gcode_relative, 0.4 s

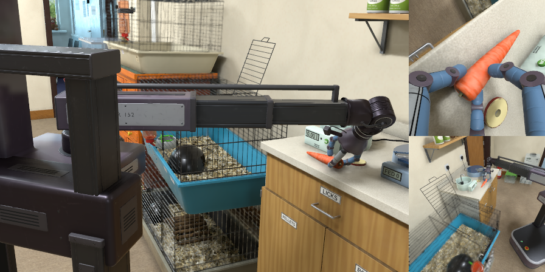R 433 -659 906, 46 43 -78, 88 -37 32, 34, tips 0 -24 146, 22 13 146, -21 13 147. Camera -918 -661 1367, 91 30 -29, 32 -95 1

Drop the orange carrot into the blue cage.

G91 G1 X-0.7 Y0.1 Z25.7 A0.3 B-0.3 C0.0 S15.5
M100 (index) 1.4 0.8 1.3
M100 (middle) 0.1 -2.2 -0.6
